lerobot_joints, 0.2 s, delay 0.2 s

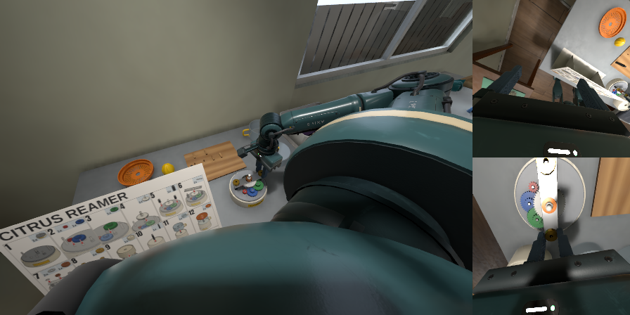R joints 14 89 -41 129 -107 70 -39, 289 -363 903, 0 1 -100, 99 -16 0, 23. L joints 114 45 -86 72 -79 115 -150, 505 313 1252, 0 0 -100, 0 -100 0, 110. Torso joints 455. Base. Head -42 48. Camera 88 -53 1381, 50 -45 -74, -67 -74 0
{"right_j1.pos": 14.4, "right_j2.pos": 89.4, "right_j3.pos": -40.6, "right_j4.pos": 128.8, "right_j5.pos": -107.0, "right_j6.pos": 69.8, "right_j7.pos": -38.8, "right_grip.pos": 21, "left_j1.pos": 114.5, "left_j2.pos": 44.7, "left_j3.pos": -86.0, "left_j4.pos": 72.0, "left_j5.pos": -79.1, "left_j6.pos": 115.3, "left_j7.pos": -149.6, "left_grip.pos": 100, "t1.pos": 455.3, "forward.pos": 0.0, "left.pos": 0.0, "turn_left.pos": 0.0, "pan.pos": -42.1, "tilt.pos": 48.0}

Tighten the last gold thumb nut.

{"right_j1.pos": 13.9, "right_j2.pos": 89.5, "right_j3.pos": -40.2, "right_j4.pos": 128.7, "right_j5.pos": -106.9, "right_j6.pos": 70.0, "right_j7.pos": 11.0, "right_grip.pos": 0, "left_j1.pos": 114.5, "left_j2.pos": 44.8, "left_j3.pos": -86.0, "left_j4.pos": 72.1, "left_j5.pos": -79.1, "left_j6.pos": 115.3, "left_j7.pos": -149.5, "left_grip.pos": 100, "t1.pos": 455.3, "forward.pos": -0.2, "left.pos": 0.0, "turn_left.pos": 0.0, "pan.pos": -42.0, "tilt.pos": 48.0}
